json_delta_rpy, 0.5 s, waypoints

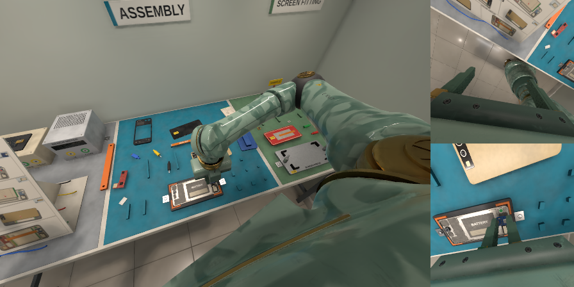R 336 -154 856, 1 0 -100, -27 -96 -1, 18. L 360 347 1099, 1 0 -100, 0 -100 0, 110. Base. Camera 145 -42 1328, 52 -35 -78, -55 -83 0

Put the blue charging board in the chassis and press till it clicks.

{"right": {"position": {"x": 0.6, "y": -3.4, "z": -7.6}, "rotation": {"roll": -0.2, "pitch": 0.7, "yaw": 0.0}, "grip": 0.00}, "left": {"position": {"x": 0.1, "y": -0.1, "z": -0.1}}, "base": {"forward": -0.1, "left": 0.0, "turn_left": 0.0}}
